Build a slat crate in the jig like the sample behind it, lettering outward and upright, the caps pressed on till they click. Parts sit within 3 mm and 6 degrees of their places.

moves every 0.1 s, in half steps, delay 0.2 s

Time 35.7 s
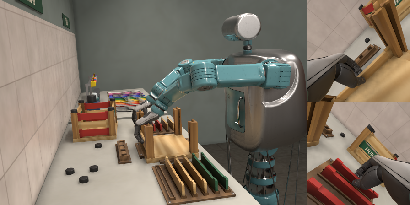C511 R478609669490599498402489484004t515537625i521557625m504556626e554540725 L486604587496600496599504515007t515465625i521443625m505443625e547531534

R502440497t501511496m500495498 L525418476t500505500i500495500m500494500e518442462
R507422483 L544424455e527440444
R512418467500498500500i500493497 L562440438i500496500e540448421
R519426443500494500500 L574450424502498501500e550458410
R526438421501492498500 L580452419
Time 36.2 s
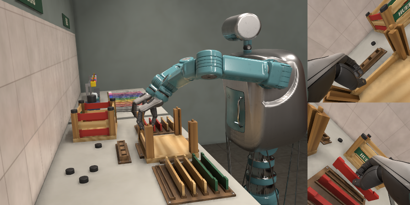C511 R480592665489599498402489483003t515538624i521557625m503556626e555534726 L497586577495600497599505515017t515469625i521437625m504437625e553518521

R532442404501490498500 L581452417499500502500
R536440394500488500500 L579456416499500502500
R538438391500488500500 L576468411e588490410
R538438391498488499500e454462439 L568484404502500501500e599504412
R539446389499480497500e459460435 L554510397e603524417
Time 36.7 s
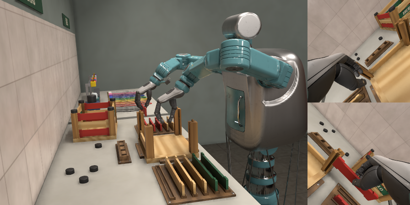C511 R489576639490599497404490473003t515538624i521557625m504556626e545528717 L517575554493600497598508515018t515470625i521437625m504437625e572512496

R538454388501470498500e464466438 L542534393500500500500
R539474387501454498500e467482437 L534550391500498500500
R539486382501440498500e470490440 L529554390499498502500
R542492379499430497500e471498438 L527552393501500503500
R543496377499426497500e471504428 L528550399e609566473
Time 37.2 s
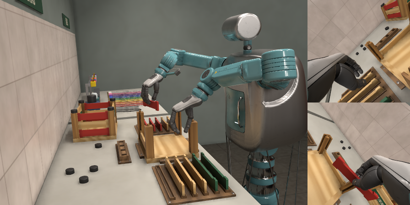C511 R499567608493600495422492438003t515538624i521557625m504556626e536520700 L527585526491600498598509516018t515470625i521437625m504437625e600524477

R541498376500424500500e470510418 L525548411e593560487
R541496376500424500500 L520544427499498502500e569540493
R540496378501424498500 L511538450
R539496382501428498500 L508530474
R535500396500436500500t500511497 L502524489
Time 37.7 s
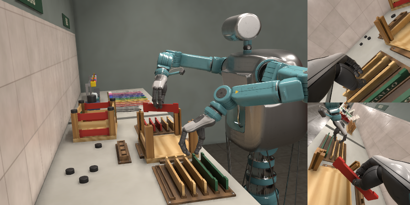C511 R510566575499600494478494403003t515538624i521557625m504556626e528523676 L532597507490599498598511516018t515470625i521437625m504437625e621536473

R530502412499446502500 L499518497
R521506439499462502500
R513510463500476500500 L500502500
R505514484500488500500
R501514496
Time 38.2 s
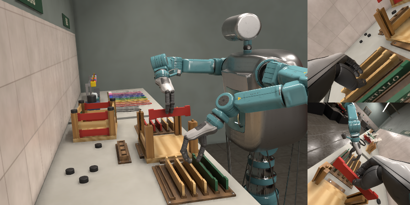C511 R516568558502600494516494401003t515538625i521556625m503556626e528530652 L532600506490599498598510516018t515470625i521437625m504437625e622537473

R499510502
hold
R500500500
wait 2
R500502500501496503500
R501504498501492506500
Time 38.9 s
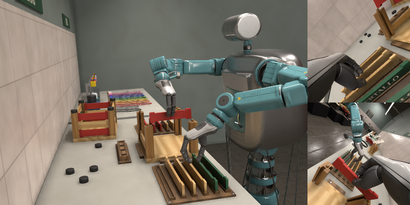C511 R516569557501600494516494401003t515538625i521556625m503556626e528532652 L532600506490599498598510517018t515470625i521437625m504437625e622537473

R501506498502492504500
R501506498
R500512500501498503500
R500520500e499502502
R500524500
